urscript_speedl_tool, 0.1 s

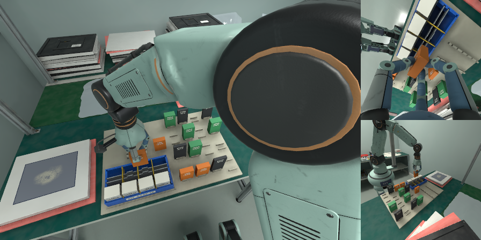R -146 490 279, 2 100 -7, -26 7 96, 19, tips 0 -22 147, 11 9 145, -13 9 145. Base. Camera 1437, 0 75 66, 100 0 0

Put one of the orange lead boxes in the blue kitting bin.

speedl(in_tool([0.247, -0.034, 0.001, 0.00, 0.00, 0.00]), a=5)
rq_move(247)
set_thumb([0.000, 0.000, 0.000])
set_index([0.000, 0.000, 0.000])
set_middle([0.000, 0.000, 0.000])
set_base([0.000, 0.000, 0.00])
